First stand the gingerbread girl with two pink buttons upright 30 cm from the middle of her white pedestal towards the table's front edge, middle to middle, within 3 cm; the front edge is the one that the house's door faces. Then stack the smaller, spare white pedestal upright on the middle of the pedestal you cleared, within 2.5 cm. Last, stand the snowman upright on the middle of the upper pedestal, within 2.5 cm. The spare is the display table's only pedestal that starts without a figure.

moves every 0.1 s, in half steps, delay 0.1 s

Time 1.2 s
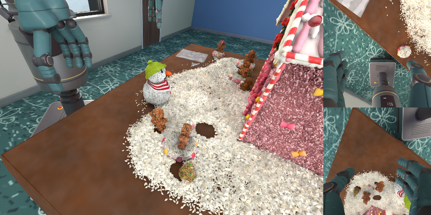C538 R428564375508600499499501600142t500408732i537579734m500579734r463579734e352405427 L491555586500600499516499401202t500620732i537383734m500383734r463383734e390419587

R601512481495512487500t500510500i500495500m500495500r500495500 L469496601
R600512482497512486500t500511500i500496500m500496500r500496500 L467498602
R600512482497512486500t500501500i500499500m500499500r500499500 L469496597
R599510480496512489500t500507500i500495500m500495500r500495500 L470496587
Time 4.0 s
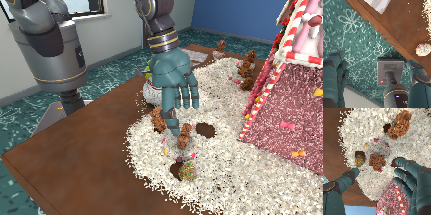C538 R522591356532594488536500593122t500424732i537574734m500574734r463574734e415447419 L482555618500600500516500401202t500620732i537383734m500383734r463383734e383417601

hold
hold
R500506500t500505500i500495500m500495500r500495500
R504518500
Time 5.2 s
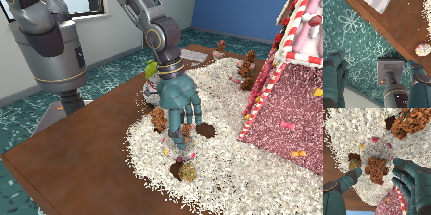C538 R528610354532594488535500594105t500432732i537565734m500565734r463565734e423462415 L482555618500600500516500401202t500620732i537383734m500383734r463383734e383417601

Rt500501500
Rt500502500i500497500m500497500r500497500
Rt500508500i500492500m500492500r500492500
Rt500512500i500488500m500488500r500488500
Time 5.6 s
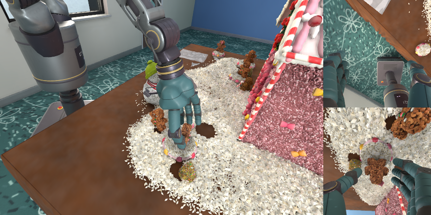C538 R528610354532594488535500594100t500434732i537562734m500562734r463562734e423462415 L482555618500600500517500401202t500620732i537383734m500383734r463383734e383417601

Rt500512500i500488500m500488500r500488500
Rt500512500i500488500m500489500r500489500
Rt500503500i500499500m500499500r500499500
Rt500504499i500499500m500498500r500499500
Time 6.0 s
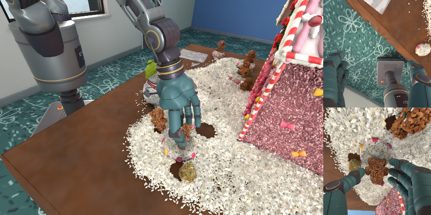C538 R528610354532594488535500594078t500445732i537550735m500552735r463550735e423462415 L482555618500600500517500401202t500620732i537383734m500383734r463383734e383417601

Rt500505499r500500499
Ri500499500m500496500
Rt500506499i500497499m500494499r500497499
Rm500493499r500497500
Ri500497499
Ri500498500m500493499
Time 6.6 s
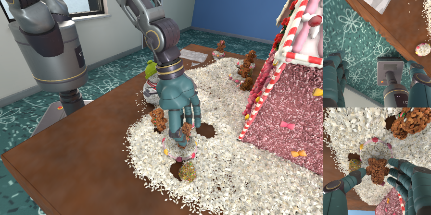C538 R528610354532594488535500594075t500448731i537548734m500552735r463547734e423462415 L482555618500600500517500401202t500620732i537383734m500383734r463383734e383417601

Rr500499500
Rt500505499i500498500r500499500
hold
R497494504m500494499r500499500
Rm500493499r500499500
hold
Rr500499500
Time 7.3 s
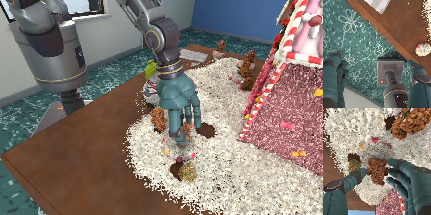C538 R528610354532594488535500594072t500449731i537546734m500550735r463546734e423462415 L482555618500600500516500401202t500620732i537383734m500383734r463383734e383417601

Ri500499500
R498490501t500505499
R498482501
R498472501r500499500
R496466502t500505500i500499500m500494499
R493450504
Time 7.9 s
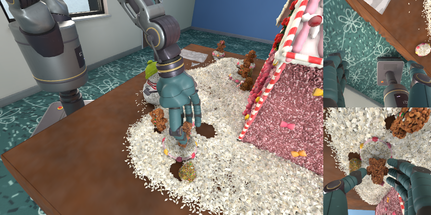C538 R528607354532594488535500594070t500451731i537546734m500549734r463546734e422460416 L482555618500600500516500401202t500620732i537383734m500383734r463383734e383417601

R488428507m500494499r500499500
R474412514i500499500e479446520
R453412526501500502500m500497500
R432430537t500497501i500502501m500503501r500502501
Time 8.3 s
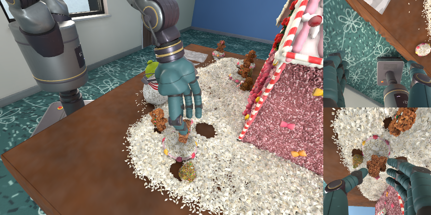C538 R525592356533594487535500594062t500454731i537545734m500544734r463545734e415446419 L482555618499600500516500401202t500620732i537383734m500383734r463383734e383417601

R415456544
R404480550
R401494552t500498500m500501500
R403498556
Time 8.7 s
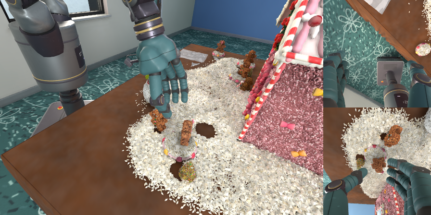C538 R508584366534593487535501594067t500451732i537546735m500547735r463546735e402430423 L482555618499600500517500401202t500620732i537383734m500383734r463383734e384417601

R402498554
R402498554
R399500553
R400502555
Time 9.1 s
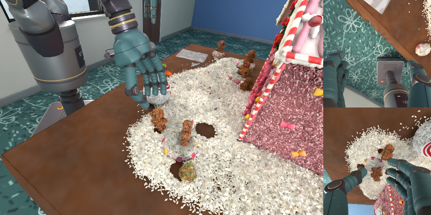C538 R490584375534593487535501594068t500451732i537547735m500547734r463546735e393422425 L482555618499600500517500401202t500620732i537383734m500383734r463383734e384417601

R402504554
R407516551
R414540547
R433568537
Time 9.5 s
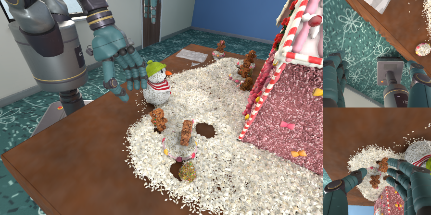C538 R468587388534593487535501594068t500450732i537547735m500547734r463546735e381414428 L482555618499600500517500401202t500620732i537383734m500383734r463383734e384417601

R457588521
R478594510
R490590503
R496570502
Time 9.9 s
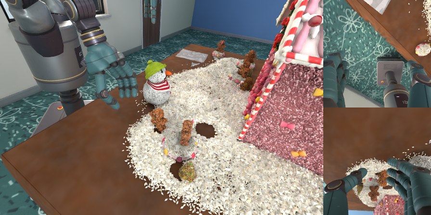C538 R461606392532594487535501594068t500450732i537547735m500547734r463546735e391423421 L482555618500600500516500401202t500620732i537383734m500383734r463383734e384417601

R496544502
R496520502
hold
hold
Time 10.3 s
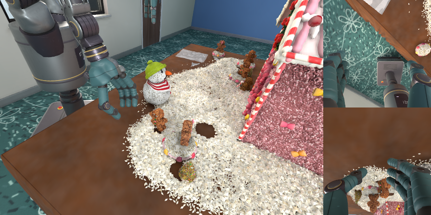C538 R460616392532594488535500594068t500450732i537547735m500547734r463546735e395429417 L482555618500600500516500401202t500620732i537383734m500383734r463383734e383417601

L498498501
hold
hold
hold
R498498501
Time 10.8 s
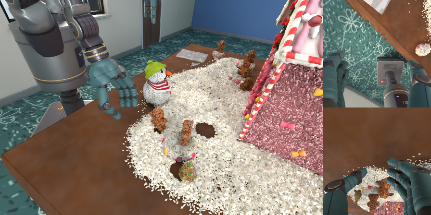C538 R460615392532594488535500594068t500450732i537547735m500547734r463546735e395428417 L482555618500600500517500401202t500620732i537383734m500383734r463383734e384417601

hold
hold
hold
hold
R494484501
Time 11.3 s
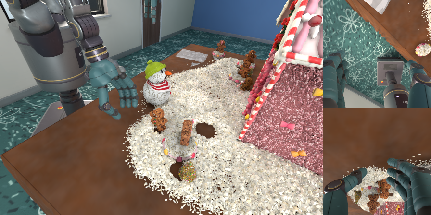C538 R460616392532594488535500594068t500450732i537547735m500547734r463546735e395429417 L482555618500600500516500401202t500620732i537383734m500383734r463383734e384417601

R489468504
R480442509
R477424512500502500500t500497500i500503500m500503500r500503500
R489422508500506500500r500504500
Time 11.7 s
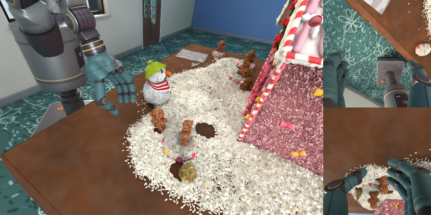C538 R457605393533594488535500594069t500450732i537547735m500547734r463547735e388421421 L482555618499600500517500401202t500620732i537383734m500383734r463383734e384417601

R505430504500508500500t500497500i500503500
R515438499500510500500
R527452495501516502500
R541468491498522501500
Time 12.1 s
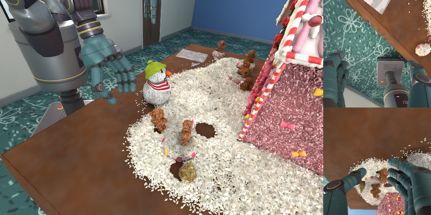C538 R460593393532594486542499591074t500448732i537550735m500550734r463550735e383413430 L482555618500600500517500401202t500620732i537383734m500383734r463383734e384417601

R552478490496526502500
R564480488496532500500e574514576
R574482485495536498500e583522580
R579484482495536498500e590532590
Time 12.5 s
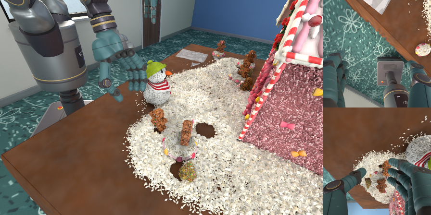C538 R471590390528594479559500581074t500448732i537550735m500550734r463550735e391414440 L482555618500600500516500401202t500620732i537383734m500383734r463383734e384417601

R582482483495536498500
R580482484495536498500
R580484484494536497500
R580484484494536497500
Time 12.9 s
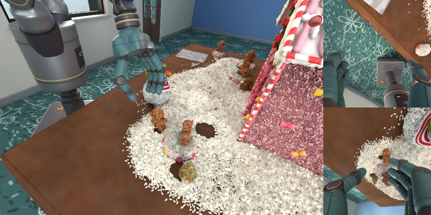C538 R489587385521593470580501559074t500448732i537550735m500550734r463550735e411423460 L482555618500600500517500401202t500620732i537383734m500383734r463383734e383417601

R582484483494536497500
R581486481494536497500
R579488482494536497500
R578490480495536496500
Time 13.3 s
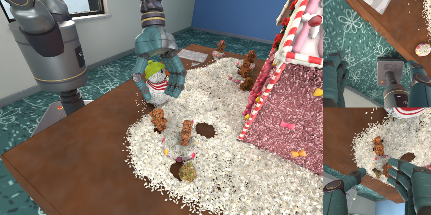C538 R506585380512592463594502535074t500448732i537550735m500550734r463550735e427438472 L482555618500600500517500401202t500620732i537383734m500383734r463383734e383417601

R580492479495534496500
R577498474495534496500e568606515
R576504472495534496500
R570518469495530496500
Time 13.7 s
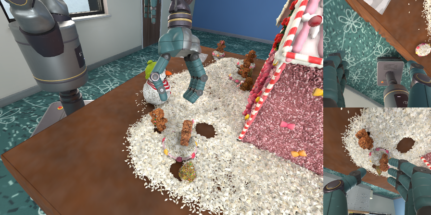C538 R522585375501591460600502507074t500448732i537550735m500550734r463550735e441459475 L482555618500600500516500401202t500620732i537383734m500383734r463383734e383417601

R561528466495524496500
R538532470497512495500
R516526480497502495500
R500512488499498494500
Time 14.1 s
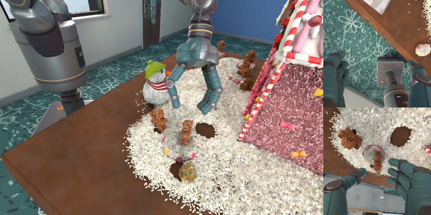C538 R532592369495591458600502494074t500448732i537550735m500550734r463550735e447477467 L482555618500600500517500401202t500620732i537383734m500383734r463383734e383417601

hold
hold
hold
hold
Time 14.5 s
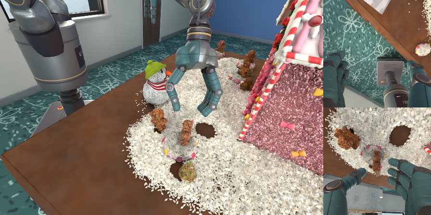C538 R532593369498591458600500495074t500448732i537550735m500550734r463550735e447476468 L482555618500600500517500401202t500620732i537383734m500383734r463383734e383417601

hold
hold
hold
R496494500
hold
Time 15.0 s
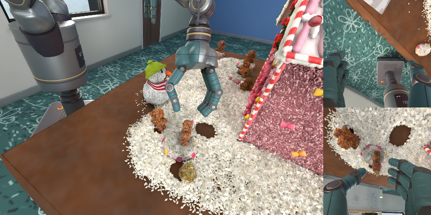C538 R532593368498591458600500496074t500448732i537550735m500550734r463550735e447475468 L482555618500600500516500401202t500620732i537383734m500383734r463383734e383417601

hold
hold
R498506496t500505500i500495500m500495500r500495500
R497520490
R496542480500502500500t500505500i500495500m500495500r500495500
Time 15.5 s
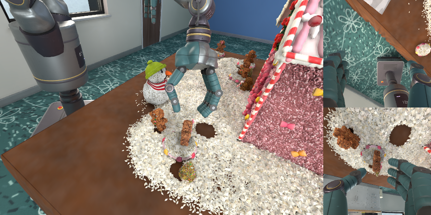C538 R531595367498591458600500495068t500450732i537547735m500547734r463547735e447477466 L482555618500600500516500401202t500620732i537383734m500383734r463383734e383417601

R494558472t500505500i500495500m500495500r500495500
R492566468499502498500t500505500i500495500m500495500r500495500
R494560472499500498500t500503500i500499500m500499500r500499500
R496542480i500498500m500499500r500498500
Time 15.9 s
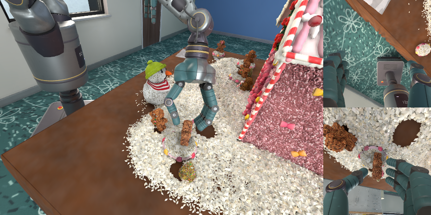C538 R531608361497591458600501494058t500455732i537542734m500542734r463542735e449487461 L482555618500600500517500401202t500620732i537383734m500383734r463383734e383417601

R497524486t500502500m500499500e506536490
R497508495t500504499i500497500m500497500r500497500
Rt500501500i500499500m500499500r500499500
hold
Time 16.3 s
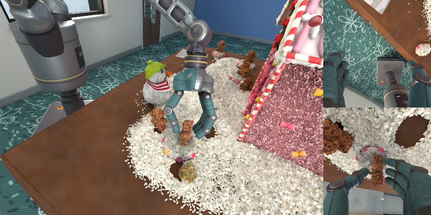C538 R530613359497591458600500494054t500457731i537540734m500540734r463540735e450491460 L482555618500600500516500401202t500620732i537383734m500383734r463383734e383417601

Rt500502500i500498500m500498500r500497500
Rt500508500i500492500m500492500r500492500
Rt500511500i500488500m500488500r500488500
Rt500511500i500488500m500488500r500488500
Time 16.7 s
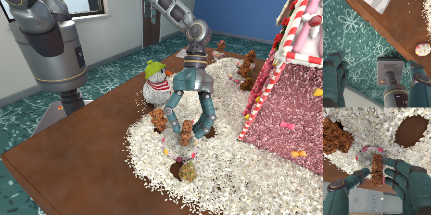C538 R530612359497591458600500494047t500461732i537536734m500536734r463536735e450490460 L482555618500600500516500401202t500620732i537383734m500383734r463383734e383417601

Rt500511500i500489500m500489500r500489500
Rt500502500i500499500m500499500r500499500
Rt500504499i500498499m500498499r500498499
Rt500505498i500499499m500497499r500499499
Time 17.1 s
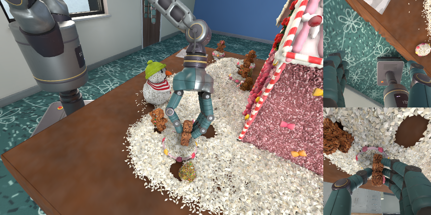C538 R530612359497591458600500494030t500469732i537526735m500528735r463526735e450490460 L482555618500600500516500401202t500620732i537383734m500383734r463383734e383417601

hold
Rt500505499i500498500m500496499r500498500
Ri500498500m500495499r500498500
Rt500504499
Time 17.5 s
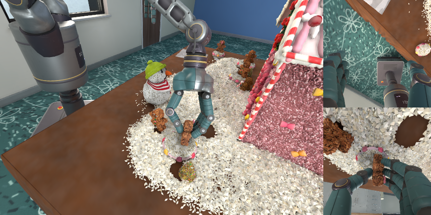C538 R530612359497591458600500494027t500472731i537525734m500528735r463525734e450490460 L482555618500600500516500401202t500620732i537383734m500383734r463383734e383417601

Rt500504499i500498500m500494499r500498500
Rt500505499
hold
Ri500498499m500494498
R497494504i500497499r500499499
Rt500505498
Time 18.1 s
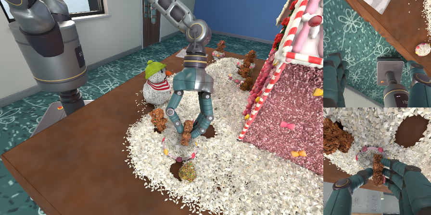C538 R530612359497591458600500494025t500473731i537523734m500526735r463522734e450490460 L482555618500600500516500401202t500620732i537383734m500383734r463383734e383417601

hold
Rr500499500
Rt500505499
R499492503
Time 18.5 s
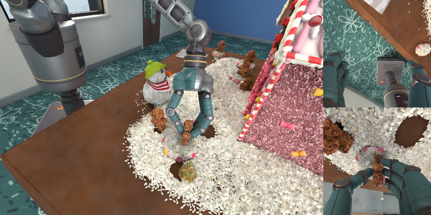C538 R530612359497591458600500494024t500474731i537522734m500526734r463522733e450490460 L482555618500600500516500401202t500620732i537383734m500383734r463383734e383417601

R499484503
R496474502
R496464502
R493450504
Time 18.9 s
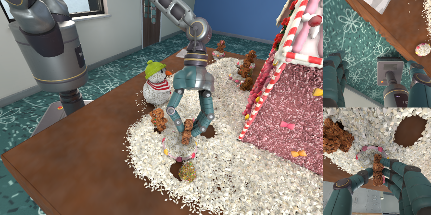C538 R530610359498591458600500494024t500474731i537522734m500526734r463522733e449488460 L482555618500600500516500401202t500620732i537383734m500383734r463383734e383417601

R489428506500498500500
R473412513500494500500
R451410522500490500500
R429428532501486502500
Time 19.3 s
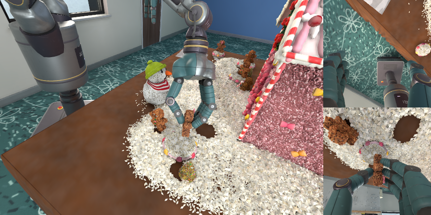C538 R528598360499591458600499497023t500474731i537522734m500526734r463522733e447477463 L482555618499600500516500401202t500620732i537383734m500383734r463383734e383417601

R411454542501484502500e461404553
R401478545499484503500e460416552
R399490549500486504500
R399496549500486504500
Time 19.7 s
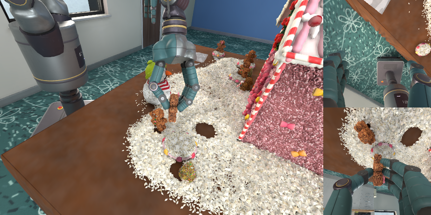C538 R509587370507590458599498511023t500474731i537522734m500526734r463521733e433447475 L482555618499600500517500401202t500620732i537383734m500383734r463383734e384417601

R398498547500484504500
R398498547501484506500
R398498547501486506500
R398500547501486506500
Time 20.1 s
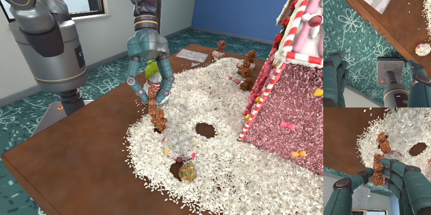C538 R491587379512590458597498523023t500474731i537522734m500526734r463521733e424434478 L482555618499600500517500401202t500620732i537383734m500383734r463383734e384417601

R400504546500484504500
R405516543502484504500
R413540541502486504500
R432566530501486506500
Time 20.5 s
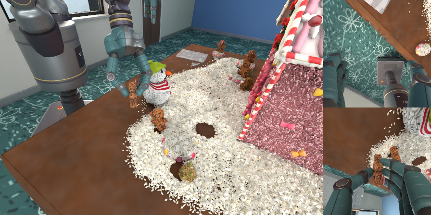C538 R471588389517590460594498535023t500474731i537522734m500526734r463521733e411422477 L482555618499600500516500401202t500620732i537383734m500383734r463383734e384417601

R459588516501488506500
R481594506503490505500
R492588502
R496568500502498499500
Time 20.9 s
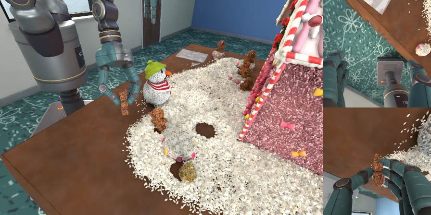C538 R461609393518590461589501545023t500474731i537522734m500526734r463521733e421431470 L482555618500600500516500401202t500620732i537383734m500383734r463383734e384417601

R496542502
R496520502
R498504501
hold
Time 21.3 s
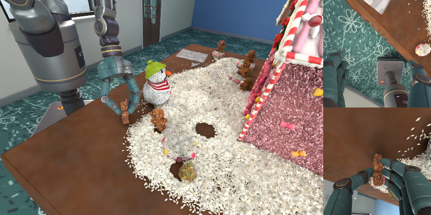C538 R461618393519590461589500545023t500474731i537522734m500526734r463521733e425436467 L482555618500600500516500401202t500620732i537383734m500383734r463383734e383417601

hold
Ri500498500m500494498r500499500
hold
hold
